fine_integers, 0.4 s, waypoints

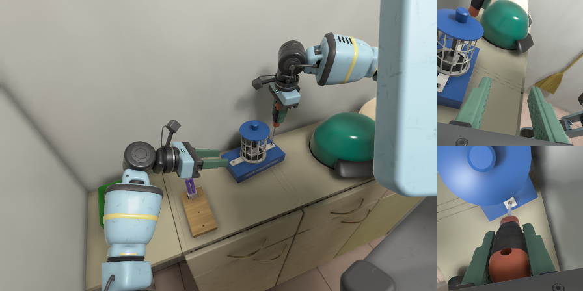R 592 -182 196, 10 -2 -100, 94 -32 10, 31. L 535 93 218, -23 -90 -36, -96 15 24, 44. Base. Camera 168 308 690, 61 -36 -71, -56 -83 -6
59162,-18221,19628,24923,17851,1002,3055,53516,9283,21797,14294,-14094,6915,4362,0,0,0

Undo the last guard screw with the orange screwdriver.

59150,-18284,19477,29935,7861,1290,0,53500,9260,21800,14283,-14074,6927,4362,1,7,0
